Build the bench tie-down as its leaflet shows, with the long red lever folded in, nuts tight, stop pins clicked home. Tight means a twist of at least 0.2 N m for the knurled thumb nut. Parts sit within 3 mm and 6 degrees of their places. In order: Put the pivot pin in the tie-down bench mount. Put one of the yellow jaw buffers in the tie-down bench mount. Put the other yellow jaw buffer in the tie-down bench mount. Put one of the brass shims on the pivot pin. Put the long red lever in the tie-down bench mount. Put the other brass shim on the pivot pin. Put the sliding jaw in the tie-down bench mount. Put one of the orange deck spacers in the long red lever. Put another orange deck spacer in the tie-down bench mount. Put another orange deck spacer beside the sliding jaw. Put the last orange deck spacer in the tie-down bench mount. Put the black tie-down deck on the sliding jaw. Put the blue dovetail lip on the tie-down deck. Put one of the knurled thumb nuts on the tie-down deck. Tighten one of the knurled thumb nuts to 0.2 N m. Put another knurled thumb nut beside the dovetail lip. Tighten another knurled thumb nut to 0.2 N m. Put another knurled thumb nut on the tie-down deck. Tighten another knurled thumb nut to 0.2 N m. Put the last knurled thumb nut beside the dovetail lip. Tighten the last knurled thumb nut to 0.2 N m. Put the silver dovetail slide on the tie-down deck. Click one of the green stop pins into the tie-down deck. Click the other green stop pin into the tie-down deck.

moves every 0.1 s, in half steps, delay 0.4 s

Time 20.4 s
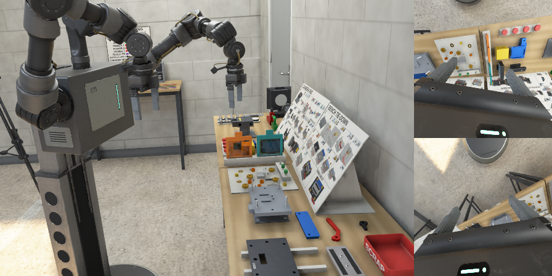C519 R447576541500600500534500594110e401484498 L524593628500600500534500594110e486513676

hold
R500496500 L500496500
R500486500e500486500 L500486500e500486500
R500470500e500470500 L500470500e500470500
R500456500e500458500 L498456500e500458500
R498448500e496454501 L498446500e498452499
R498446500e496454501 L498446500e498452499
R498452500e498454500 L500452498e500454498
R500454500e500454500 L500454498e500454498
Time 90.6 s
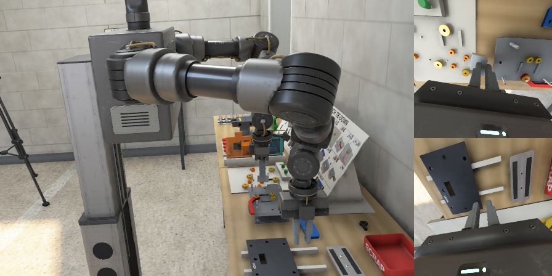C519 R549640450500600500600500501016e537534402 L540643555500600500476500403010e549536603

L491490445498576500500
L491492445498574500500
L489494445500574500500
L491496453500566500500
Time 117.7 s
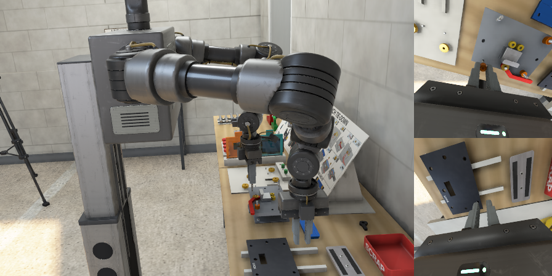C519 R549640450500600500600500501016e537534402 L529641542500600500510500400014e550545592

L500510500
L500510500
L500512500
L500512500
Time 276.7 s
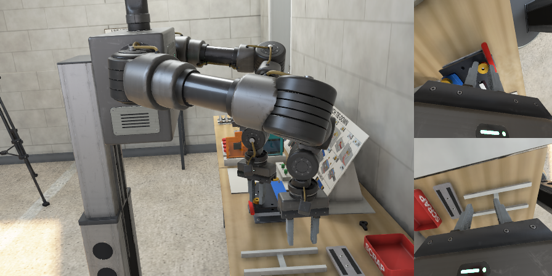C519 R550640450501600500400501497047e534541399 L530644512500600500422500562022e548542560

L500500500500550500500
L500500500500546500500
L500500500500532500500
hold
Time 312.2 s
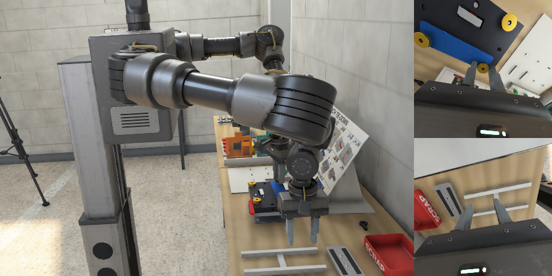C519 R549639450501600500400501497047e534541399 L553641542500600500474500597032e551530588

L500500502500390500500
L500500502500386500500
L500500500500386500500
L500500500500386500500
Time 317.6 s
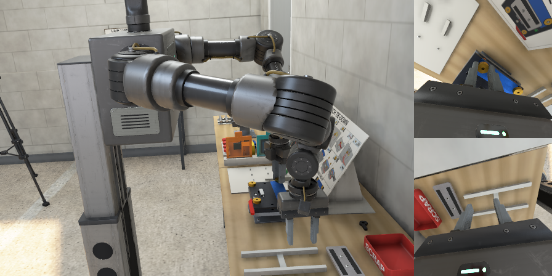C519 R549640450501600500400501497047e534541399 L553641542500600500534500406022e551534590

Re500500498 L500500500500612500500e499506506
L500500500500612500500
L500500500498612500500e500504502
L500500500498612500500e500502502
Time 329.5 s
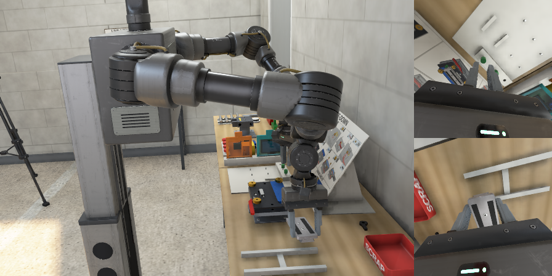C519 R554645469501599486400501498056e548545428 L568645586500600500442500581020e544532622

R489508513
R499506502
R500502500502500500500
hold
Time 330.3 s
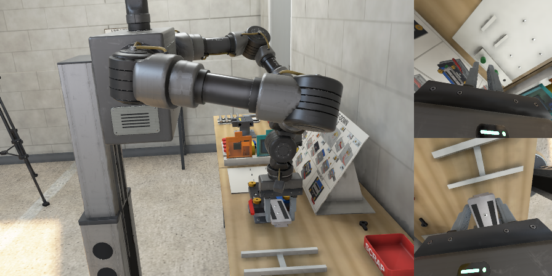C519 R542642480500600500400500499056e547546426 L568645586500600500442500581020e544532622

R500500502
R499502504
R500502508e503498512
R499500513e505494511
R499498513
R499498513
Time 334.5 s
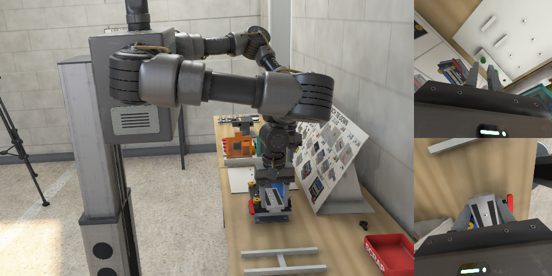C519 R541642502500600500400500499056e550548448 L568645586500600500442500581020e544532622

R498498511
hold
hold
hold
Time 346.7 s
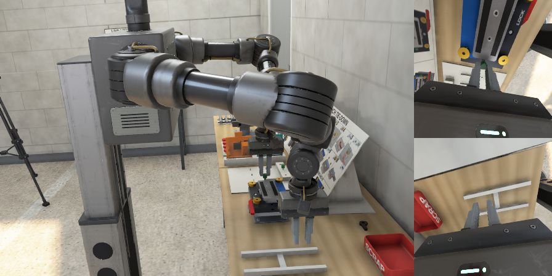C519 R549639450500600500400500499018e534540399 L541637547498600500400498499012e550538598

L500500500
hold
hold
hold
hold
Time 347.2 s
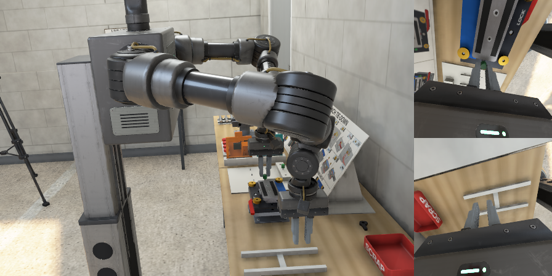C519 R549639450500600500400500500018e534540399 L541638547498600501400498499012e550539598

hold
L500498500
L500496500
L498494500
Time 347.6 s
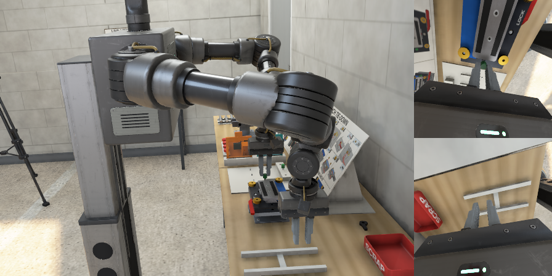C519 R549639450500600500400500499018e534540399 L541637547498600501400498499012e550538598

L498492500
hold
L500496500
hold
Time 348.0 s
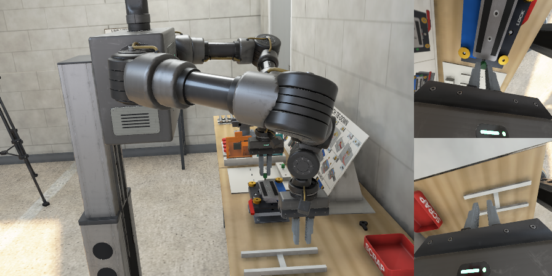C519 R550639450500600500400500499018e534540399 L541637547498600500400498499012e550538598

L500498500
hold
hold
L500502500
L500504500
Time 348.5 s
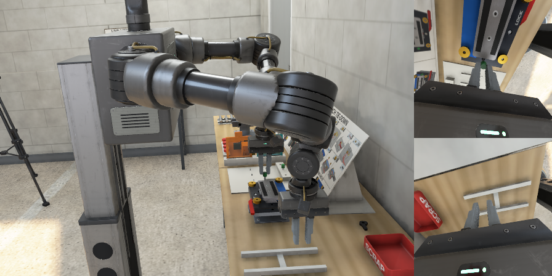C519 R549639450500600500400500499018e534540399 L541636547498600501400498499012e550537599

L500506500
L500508500
L500510500
L500510500
L500510500
L500510500
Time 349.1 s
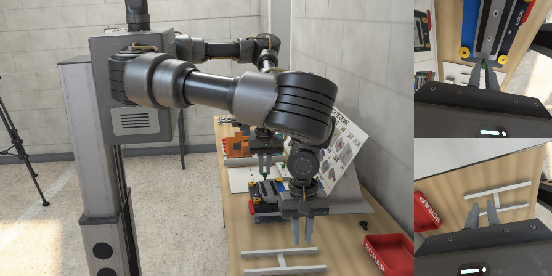C519 R549639450500600500400500499018e534540399 L541636547498600500400498499012e550538599

L500506500
L500504500
hold
hold
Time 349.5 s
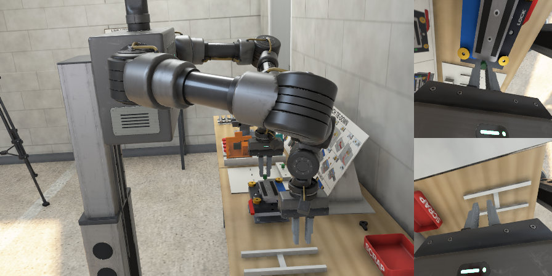C519 R549639450500600500400500499018e534540399 L541638547498600500400498499012e550539598

L500504500
L500508500
L500510500
L500512500
L500512500
L500512500
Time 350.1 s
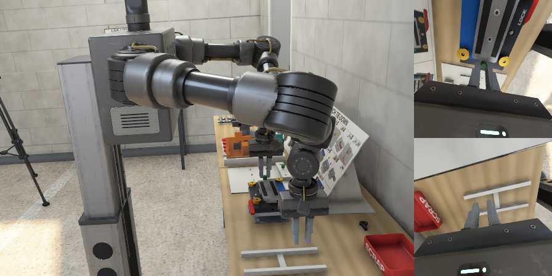C519 R549639450500600500400500499018e534540399 L541639546498600501400498499012e550540598

L500512500
L500514500
L500516500
L500518500
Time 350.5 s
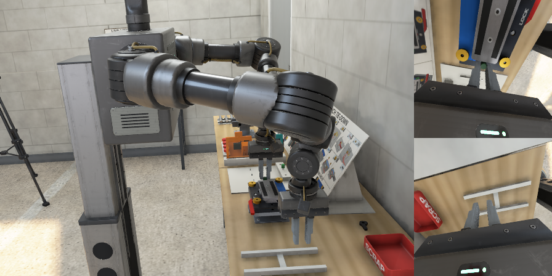C519 R549639450500600500400500499018e534540399 L541640546498600501400498499012e550541598

L500520500
L500518500
L500516500
hold
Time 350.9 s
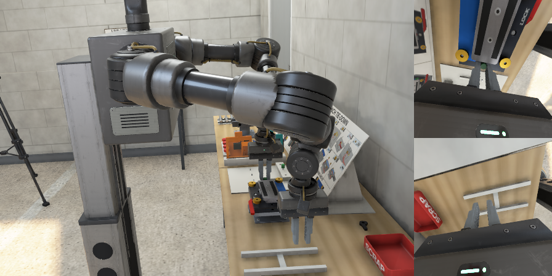C519 R549639450500600500400500499018e534540399 L541641547499600500400499499012e550542598

hold
L500508500
L500504500
L500500500
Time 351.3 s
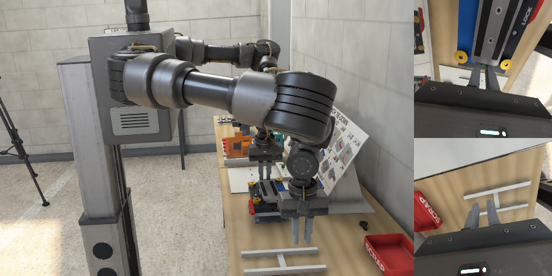C519 R549639450500600500400500499018e534540399 L541643547499600500400499499012e550543598

L500496500
hold
hold
L500500500
hold
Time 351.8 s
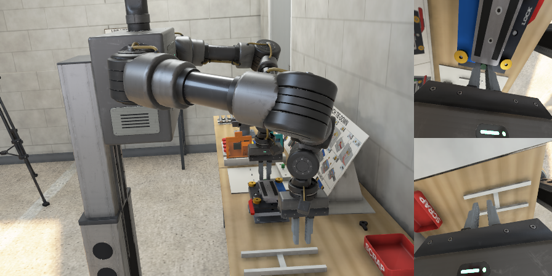C519 R549639450500600500400500499018e534540399 L541643547499600500400499499012e550543598

hold
hold
L500500500500500500510
L500500500500500500506
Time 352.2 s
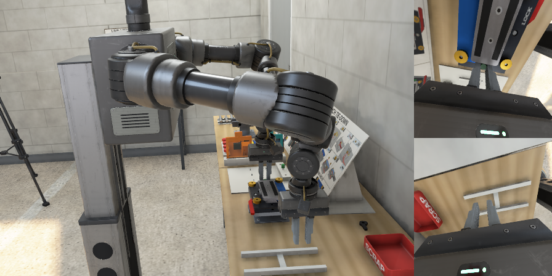C519 R549639450500600500400500499018e534540399 L541643547498600500400498499012e550543598

hold
hold
L498498500
L498486500
L500470502
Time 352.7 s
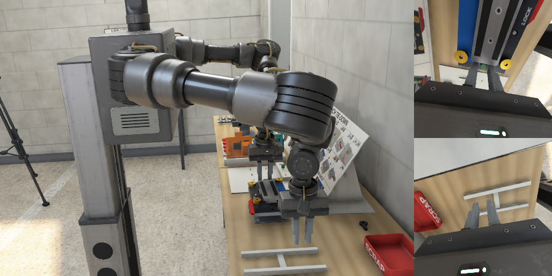C519 R549639450500600500400500500018e534540399 L541643547499600500400499499022e550543598

L514470523
L527482553
L540500581
L547512596
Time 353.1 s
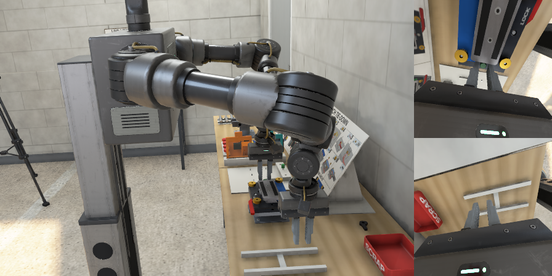C519 R549639450500600500400500499018e534540399 L541641547498600500400498499018e550542598

L551518601
L553518601500500498500
L553518601
L551518601e469496567
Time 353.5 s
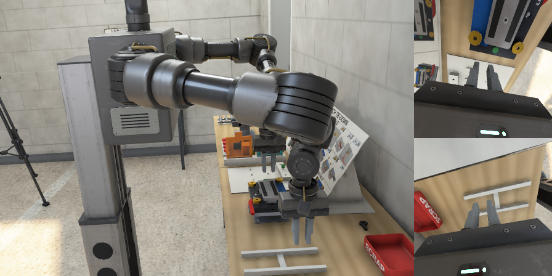C519 R549639450500600500400500500018e534540399 L547638558498600500400498499018e548538608

L550518599500498498500e470498556
L549514593e476496545
L538510573500500498500
L524510550
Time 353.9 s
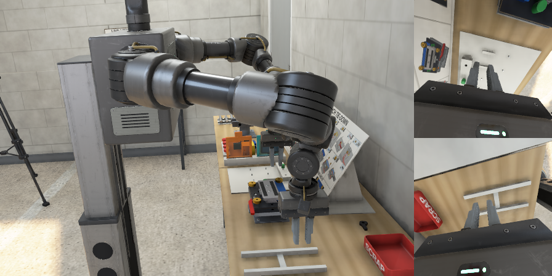C519 R549639450500600500400500499018e534540399 L557642578499600500400499499018e542539624

L514502523
hold
hold
hold
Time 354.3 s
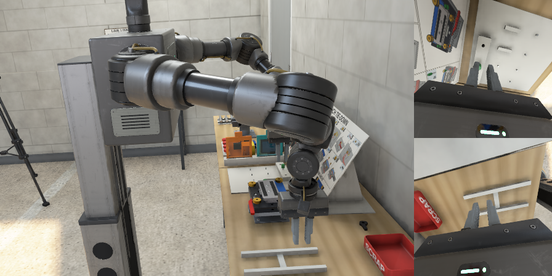C519 R549639450500600500400500499018e534540399 L566645595499600499400499499018e537538633

L500508502500500500503
L501516504
L501526504
L501528504
L500524502
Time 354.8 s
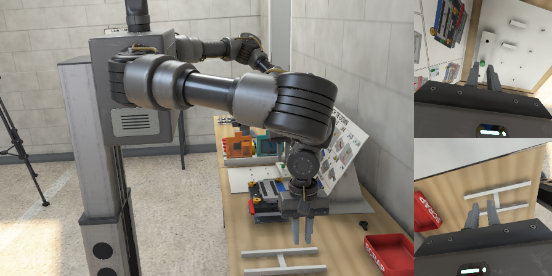C519 R549639450500600500400500499018e534540399 L567645597500600500400500499018e537538635

L500516502
L500510500
hold
hold
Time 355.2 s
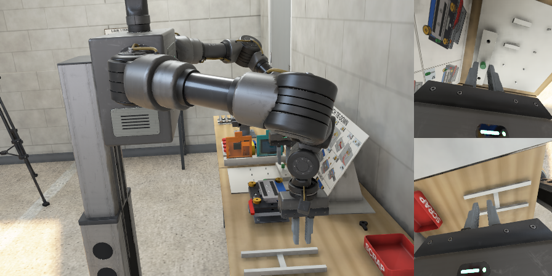C519 R549639450500600500400500499018e534540399 L567650597500600500400500499021e537541634

hold
L500498500500500500478
hold
hold
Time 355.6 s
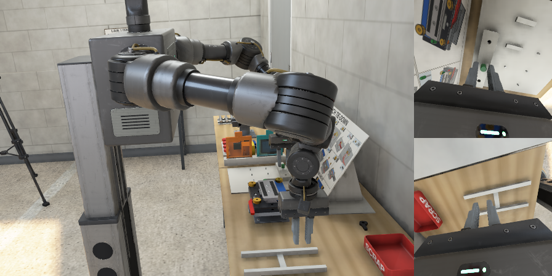C519 R549639450500600500400500499018e534540399 L567652598500600500400500499021e537543633

hold
hold
hold
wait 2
L500488500
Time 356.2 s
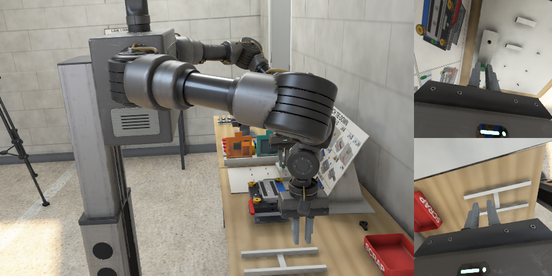C519 R549639450500600500400500499018e534540399 L567652598500600500400500499012e537543633

L500476500
L500464498
L495462489
L487458454
L476460417
L469460394
L467462387
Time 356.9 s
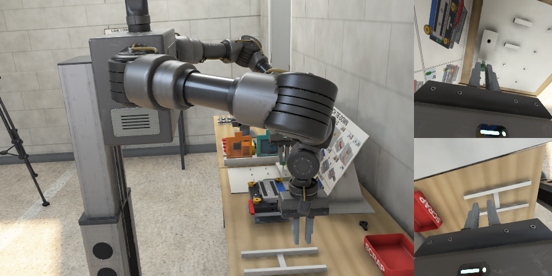C519 R549639450500600500400500499018e534540399 L567648598500600500400500499012e537540634

L466462385
L466462385500500500500e537480415
L467464387e534480410
L466464385e531480404
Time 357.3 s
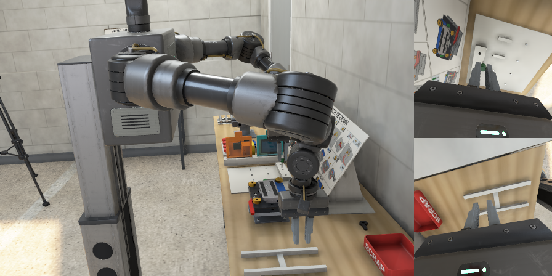C519 R549639450500600500400500499018e534540399 L563640584500600500400500499012e540536629

L466474383
L466482383
L466492383
L465498381
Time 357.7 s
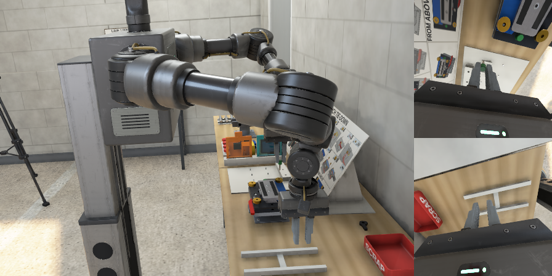C519 R549639450500600500400500500018e534540399 L557632561500600500400500499012e547533613

L465502381
L465504381
L469508394
L473516412
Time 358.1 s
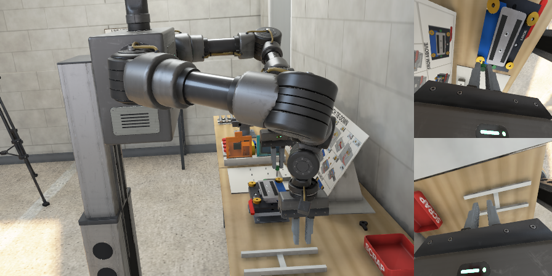C519 R549639450500600500400500500018e534540399 L550628538500600500400500499012e551532592

L486524448
L495530481
L500526498
L500518502
